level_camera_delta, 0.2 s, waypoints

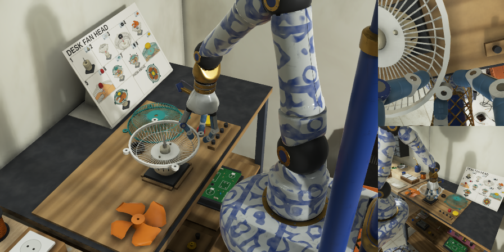R -2 832 1037, -12 99 -5, 95 13 28, 32, tips 0 -24 146, 21 12 147, -21 12 146. Base. Camera 960, -2 61 79, 100 4 0

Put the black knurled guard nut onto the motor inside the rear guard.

R501488500500500500499t500501500i500500500m500500500
